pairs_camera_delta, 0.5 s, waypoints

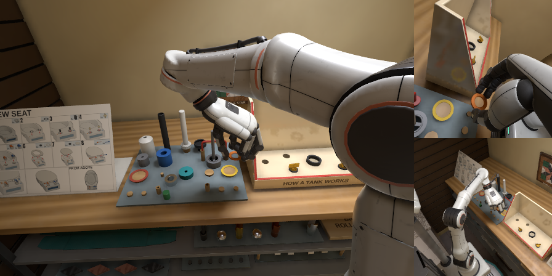R 86 45 632, 4 80 60, 99 4 -13, 35, tips 21 38 176, 34 94 178, 9 94 177, -14 59 82, -31 58 75. Base. Camera 531, -5 -84 -54

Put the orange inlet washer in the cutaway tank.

position x=+73 y=-10 z=-10 rotation rx=-1.3 ry=-23.8 rz=-16.0 grip=-15 thumb thumb_x=+1 thumb_y=+6 thumb_z=-1 index index_x=-1 index_y=-4 index_z=-1 middle middle_x=+0 middle_y=-1 middle_z=+0 ring ring_x=+0 ring_y=+0 ring_z=+0 little little_x=+0 little_y=+0 little_z=+0 | base forward=+0 left=+0 turn_left=+0.0
